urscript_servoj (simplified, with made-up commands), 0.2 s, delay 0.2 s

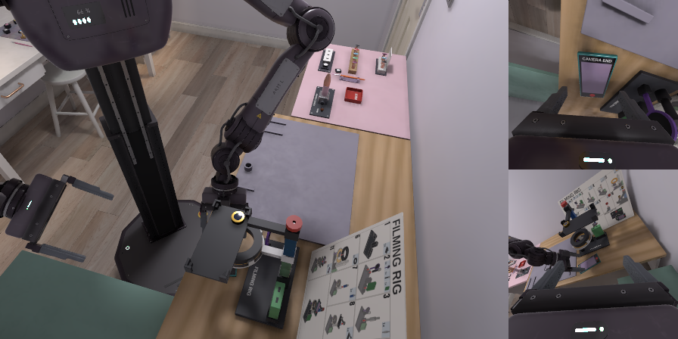R joints 96 88 -148 128 6 6 -102, 381 -164 291, 50 71 -50, 60 -70 -39, 110. L joints 47 44 -109 99 -3 -37 79, 390 98 61, 42 -26 -87, 53 85 0, 95. Torso joints 936. Base. Camera 807 -78 833, -56 35 -75, 50 86 3
right: servoj([1.6765, 1.5393, -2.5754, 2.2421, 0.1023, 0.1023, -1.7719])
right: rq_move(0)
left: servoj([0.8150, 0.7677, -1.9089, 1.7257, -0.0605, -0.6431, 1.3781])
left: rq_move(34)
set_torso([0.936])
set_base([0.000, 0.000, 0.0000])

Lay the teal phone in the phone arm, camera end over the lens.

right: servoj([1.6765, 1.5402, -2.5755, 2.2431, 0.1019, 0.1018, -1.7731])
left: servoj([0.7699, 0.6627, -1.8905, 1.5485, -0.0465, -0.5772, 1.3742])
